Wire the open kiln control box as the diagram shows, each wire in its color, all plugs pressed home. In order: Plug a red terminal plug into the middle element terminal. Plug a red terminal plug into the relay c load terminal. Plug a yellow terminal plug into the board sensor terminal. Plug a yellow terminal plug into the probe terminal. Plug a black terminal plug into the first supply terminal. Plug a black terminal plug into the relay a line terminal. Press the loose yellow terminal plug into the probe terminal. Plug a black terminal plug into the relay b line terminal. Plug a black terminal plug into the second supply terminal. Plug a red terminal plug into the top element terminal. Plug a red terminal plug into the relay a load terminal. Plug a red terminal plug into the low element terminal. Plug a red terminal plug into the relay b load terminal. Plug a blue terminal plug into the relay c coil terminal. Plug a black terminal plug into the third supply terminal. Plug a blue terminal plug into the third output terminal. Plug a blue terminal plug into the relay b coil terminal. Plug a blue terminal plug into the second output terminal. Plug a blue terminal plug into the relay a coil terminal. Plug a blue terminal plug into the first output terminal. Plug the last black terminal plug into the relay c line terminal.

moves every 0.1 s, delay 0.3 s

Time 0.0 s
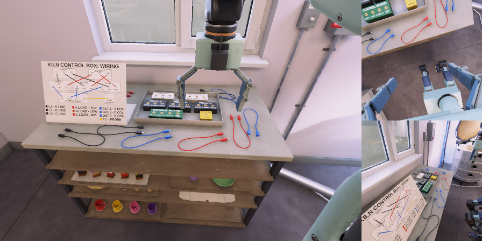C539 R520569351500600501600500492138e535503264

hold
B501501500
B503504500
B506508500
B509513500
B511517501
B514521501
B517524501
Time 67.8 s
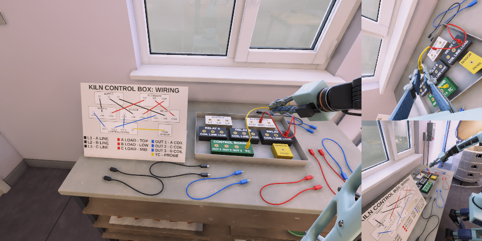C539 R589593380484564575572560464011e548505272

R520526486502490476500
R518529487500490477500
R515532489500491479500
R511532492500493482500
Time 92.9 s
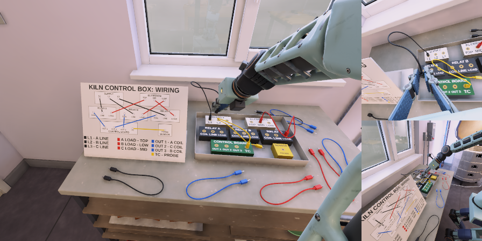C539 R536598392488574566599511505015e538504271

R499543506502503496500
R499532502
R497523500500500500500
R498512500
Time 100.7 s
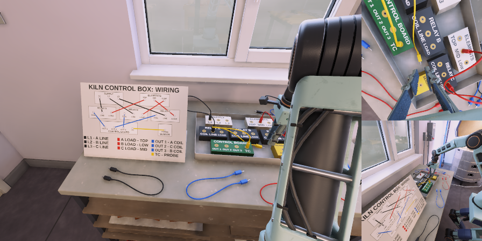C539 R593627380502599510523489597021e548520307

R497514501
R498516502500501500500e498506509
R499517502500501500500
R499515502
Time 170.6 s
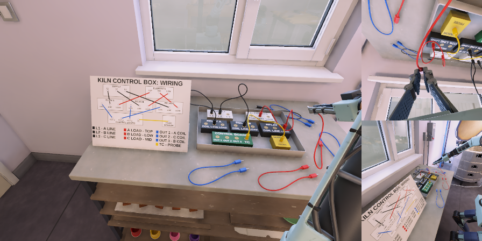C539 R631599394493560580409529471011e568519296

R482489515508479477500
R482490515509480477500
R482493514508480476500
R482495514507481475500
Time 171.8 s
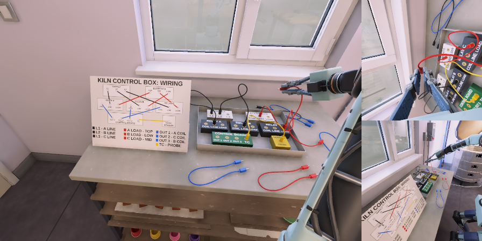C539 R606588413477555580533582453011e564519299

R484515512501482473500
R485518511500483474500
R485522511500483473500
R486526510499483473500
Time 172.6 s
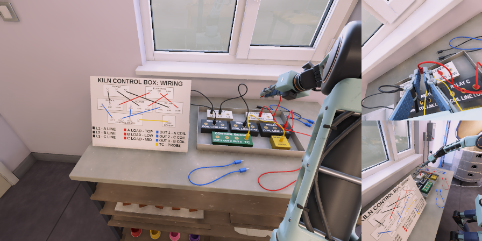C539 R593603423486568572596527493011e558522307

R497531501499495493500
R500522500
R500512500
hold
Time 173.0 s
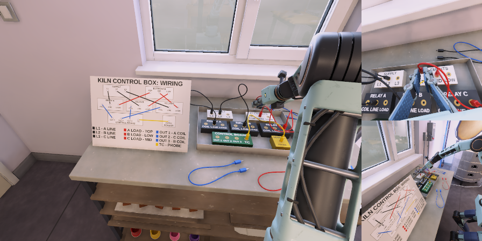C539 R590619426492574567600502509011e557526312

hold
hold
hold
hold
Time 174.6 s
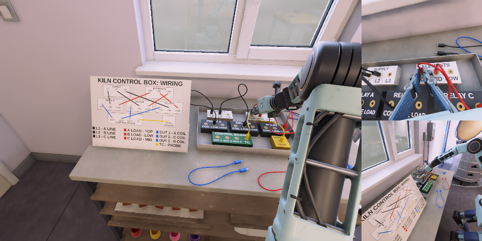C539 R590628426492574567599500511011e560529314

R500512500
R500513500
R500513500
R500512500
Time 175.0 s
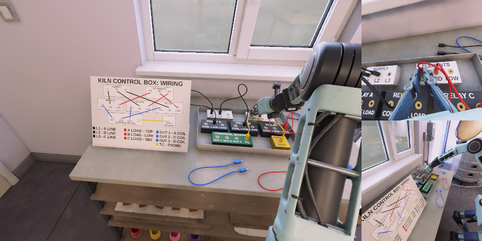C539 R590629426493573568599500511011e561529315

R500505500
R500501500
R500499500
R500498499
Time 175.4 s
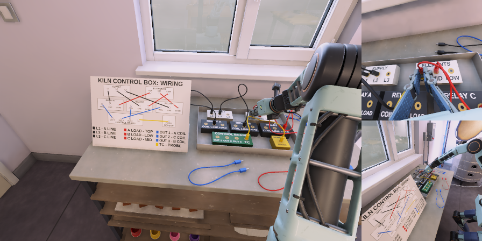C539 R590630426492573568599500511011e562530315

hold
hold
R500499500500500500510
R500500500500500500506
hold
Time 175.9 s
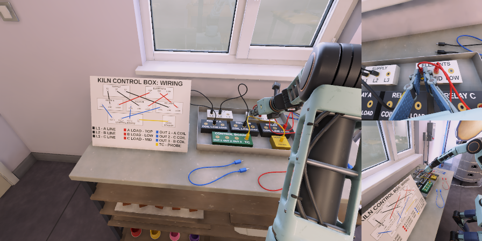C539 R590630426493574567599500511011e561530314

R500500499
R500496496
R501492493
R501486488
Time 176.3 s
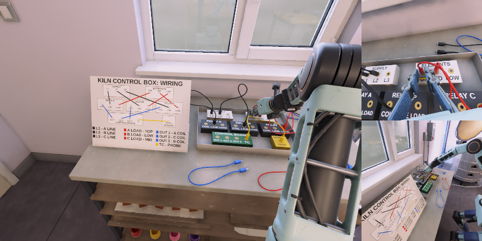C539 R590630426493574567599500511017e561530315

R502481483
R503476478
R503473475
R503469471
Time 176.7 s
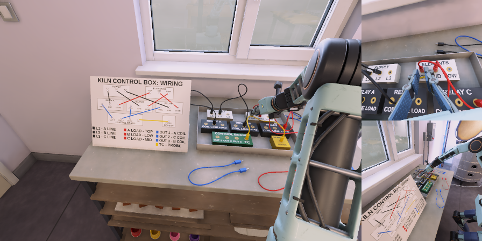C539 R590626422493574567599500511017e560525310

R503466469
R503463469
R503463472
R502466481
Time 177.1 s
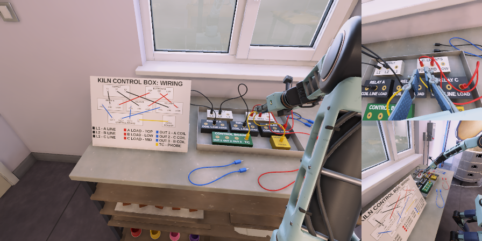C539 R592613411493574567599500510017e556516298

R501470490
R500475496
R500479498
R500485499
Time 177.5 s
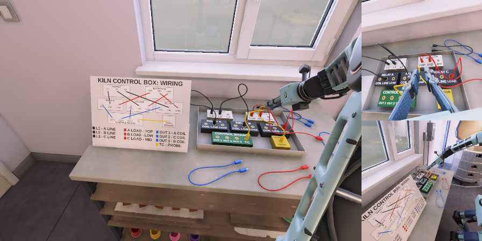C539 R593598400493574567599500510017e552510287

R500491500
R501495501
hold
R500500500
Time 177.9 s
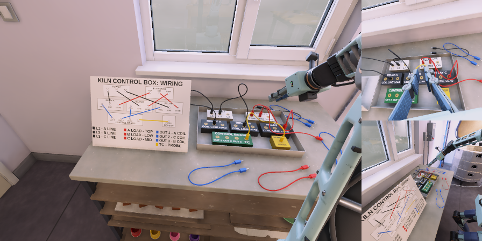C539 R593590399493574567599500511017e550509285

hold
hold
B501498500
B501494500
B502490500
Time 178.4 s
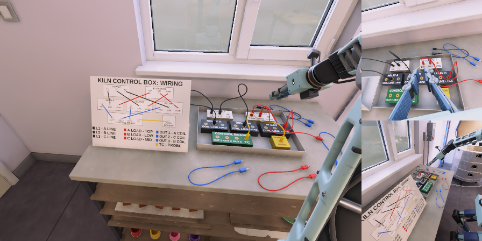C539 R593589399493574567599500511017e550509285

B502486500
B503482500
B503478499
B504474499
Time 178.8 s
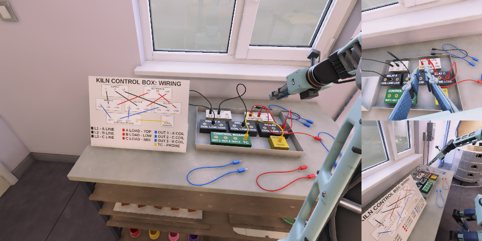C539 R593589399493574567599500511017e551509285

B504472500
B505469500
B505467499
B506465499
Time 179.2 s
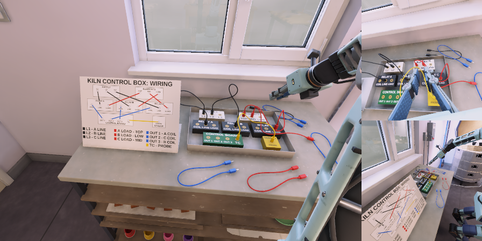C539 R593589399493574567599500511017e552509285

B506463499
B506462500
B506462500
B506462499
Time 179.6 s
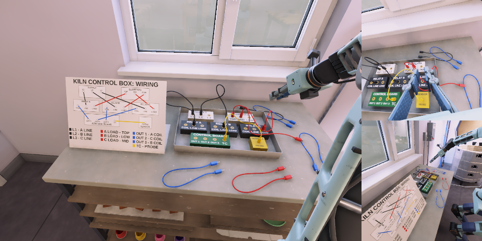C539 R593589399493574567599500511017e552509285

B506463499
B506463499
B506464500
B505466500
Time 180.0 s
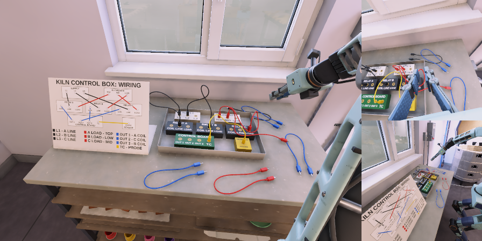C539 R593589399493574567599500511017e550509285

B505468499
B505471499
B504475500
B503478500
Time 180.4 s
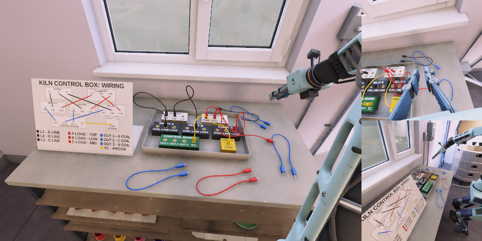C539 R593589399493574567599500511017e552509285

B503481499
B503484499
B502488500
B501493500
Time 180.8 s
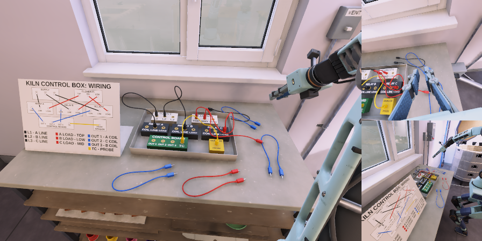C539 R593589399493574567599500511017e551509285

hold
hold
R497493499498495498509
R494487498495490495500
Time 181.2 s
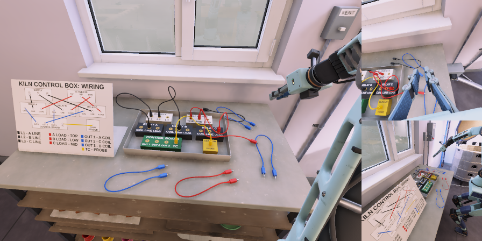C539 R593589399493574567599500511017e550509285

R489487498490485489500
R484494497486482485500
R482501497483483482500
R483505497481484481500
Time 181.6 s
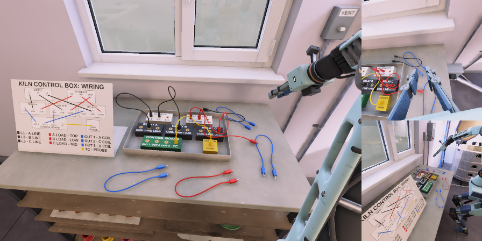C539 R591585399490578562598495521026e549509286

R484509499479486481500
R486513499478488481500
R485517500478489481500
R486520500478489481500
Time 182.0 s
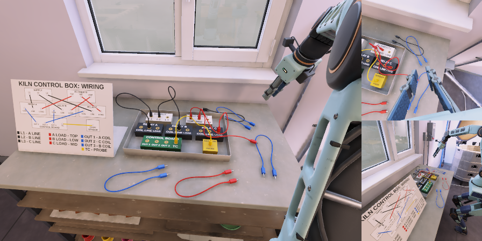C539 R585585398498591542587481545026e546511291

R486524501477490481500
R487527502476491481500
R487531502476492482500
R489536502476494482500
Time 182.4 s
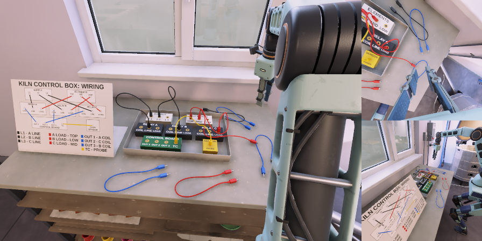C539 R578593397524597509569477568026e537520309

R490544502475494482500
R490550503476495483500
R493548502481496487500
R496544502487497492500
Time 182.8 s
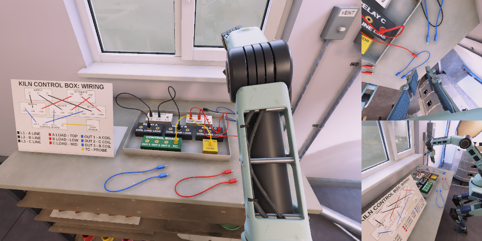C539 R573605398546587483557486581026e530534324

R499532501494499496500
R500522501
R500511501
hold
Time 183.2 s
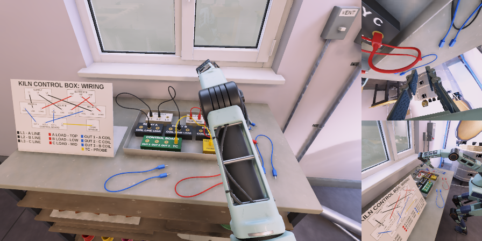C539 R570627399564567463551500586026e523564339

hold
hold
R506501495501496503500
R512503489501491505500
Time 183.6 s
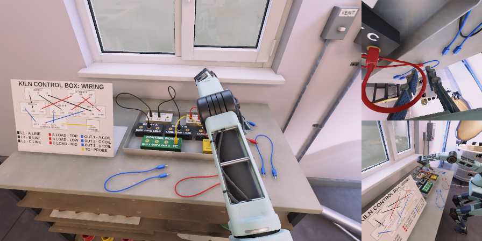C539 R570631399564567462551500586026e523565340

R514506486502488506500e496456479
R513511487502487507500e498461479
R511512490502488507500
R508513494502490506500
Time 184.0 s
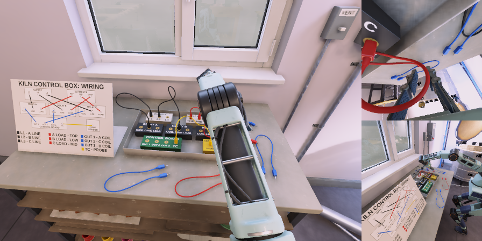C539 R573632397564569467545501589026e522557337

R504513497501494504500
R503511498
R502509499
R501507499
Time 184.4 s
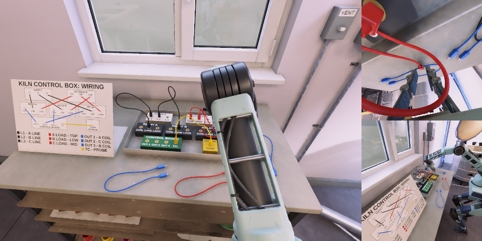C539 R578638393562576481527502596026e523543329

hold
hold
R500501500500500500474
R500500500
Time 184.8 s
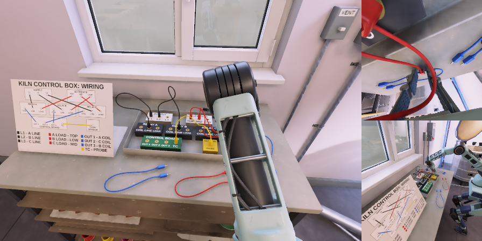C539 R578641392561577481527502596026e523544330

hold
hold
hold
hold
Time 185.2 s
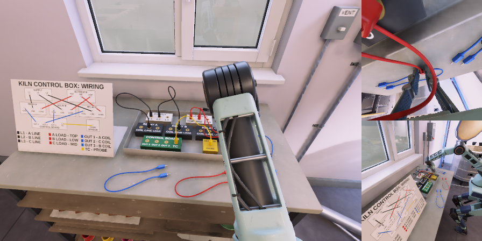C539 R578641392561577481527502596011e523544330

hold
R500497500
R500494500
R500491500
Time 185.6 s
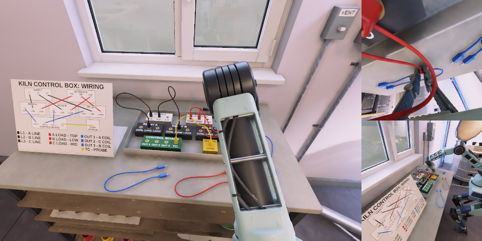C539 R578641392561577481527502596011e523544330

R500489499
R500486499
R500484500
R500483501
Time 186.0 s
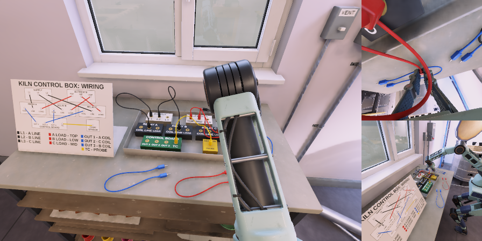C539 R578637392561577482527502596011e524542328

R499481500
R495465501
R488449502
R477443503504502502500
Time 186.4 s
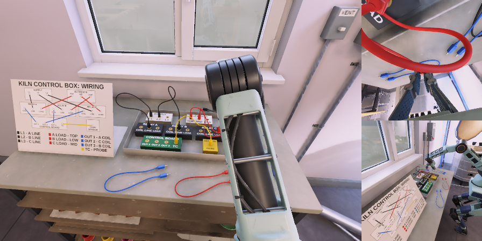C539 R578630392561577482527502596011e524539326

R468449504509505503500
R459454505513507505500
R453459505516509507500
R449466505518511509500
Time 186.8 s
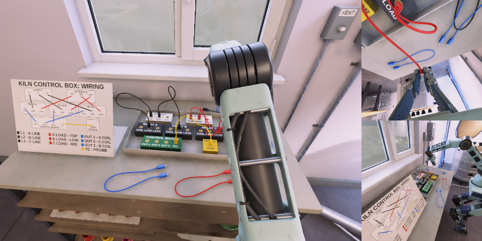C539 R569608393559580485530496595011e523530319

R446471506520512510500
R442476507520513512500
R441482507520514513500
R439489507520515515500
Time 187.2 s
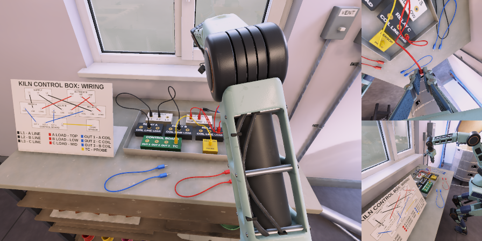C539 R550593395549587498543478587011e521524311

R437494507521515516500
R437499507520516517500
R439505506519516518500e491491479
R440514507518515519500
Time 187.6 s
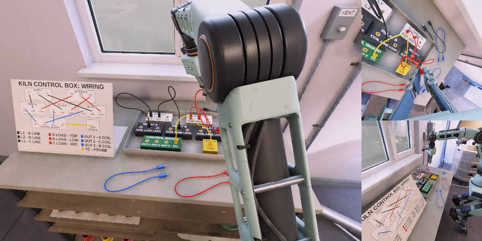C539 R521586399530593520569465563011e517516299

R441521506518515520500
R446530506516514520500
R451537505514513520500
R460547504512511519500
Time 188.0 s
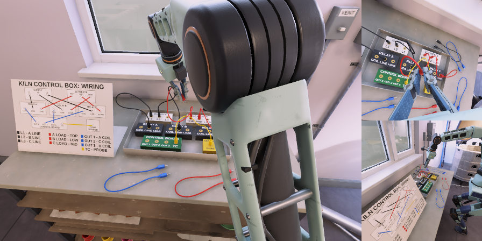C539 R495591401511591540589473536011e513513291

R470551503510509516500
R481549502507506512500
R490542501504504507500
R497533500
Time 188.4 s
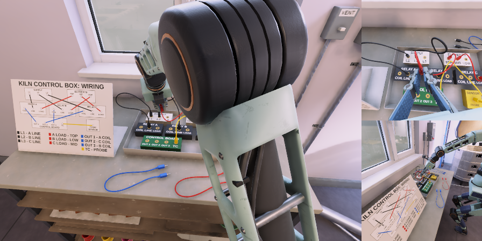C539 R476610403496583555599495516011e507515290

R499523500
R500511500
R501504500
hold
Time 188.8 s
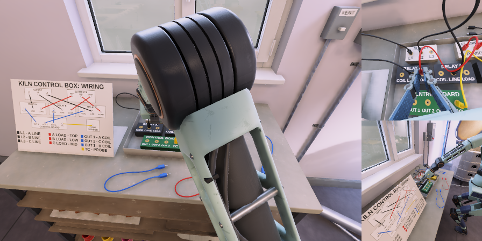C539 R473624403492581558599501512011e502519293

hold
R499502501501500500500
R498504502
R499505501
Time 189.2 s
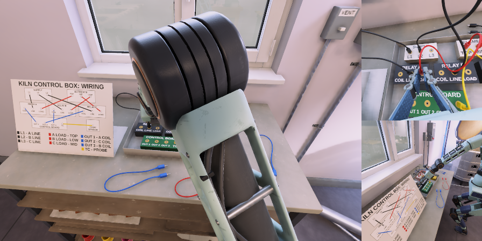C539 R473625403492581558599500513011e502519294

R500504501
R500504500
R500504500
R500505500
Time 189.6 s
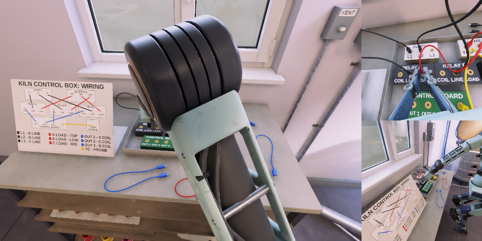C539 R473627404492580559599500513011e500520294

R500505500
hold
hold
R500506500
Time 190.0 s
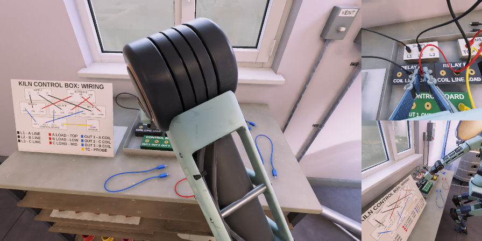C539 R473628404492580559599500512011e500521295

R500509500
R500512500
R500513500
R500513500
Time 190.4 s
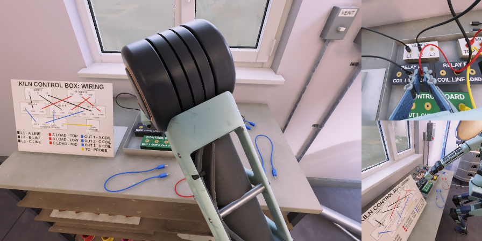C539 R473629404492580560599501512011e499521295

R500509500
R500505500
R500501500
R500500500499500500500
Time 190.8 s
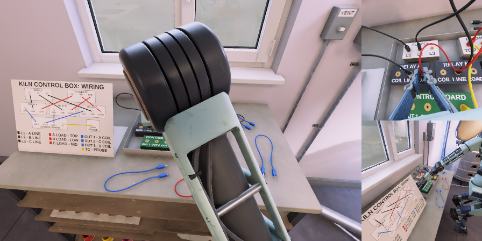C539 R473630404492580560599501512011e498522296

R500499499
hold
hold
hold
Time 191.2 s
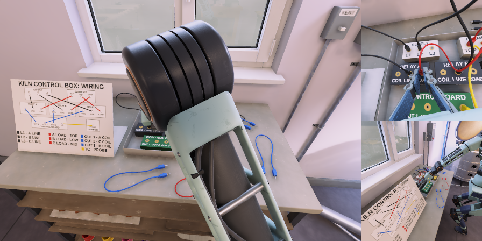C539 R473630404492580559599501512011e499521295

Re505498502
hold
Re510497504
hold
R500499500500500500510e512498505
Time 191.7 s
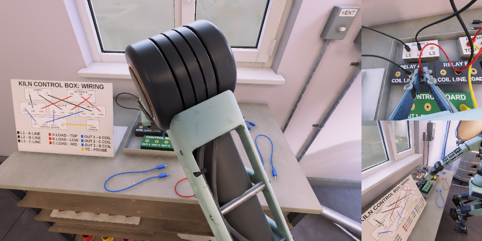C539 R473630404492580559599501512011e500521296

R500499500500500500506e509499504
R500500500e504499502
Re501500501
R500500499
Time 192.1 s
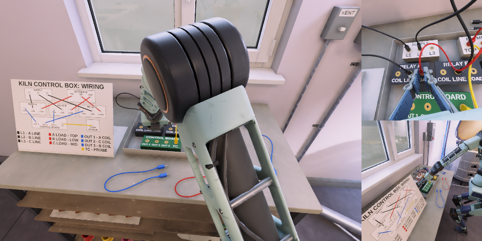C539 R473630404492580559599501512016e503520298

R501496497
R501491494
R501484489
R502479485
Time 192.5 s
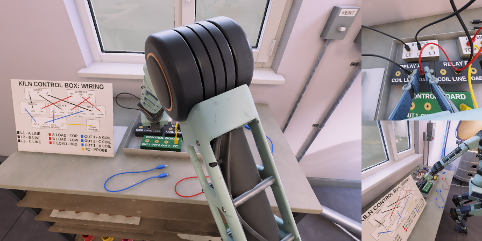C539 R473630403492580559599501512017e505520297

R503473480
R503470477
R503466475
R504462475
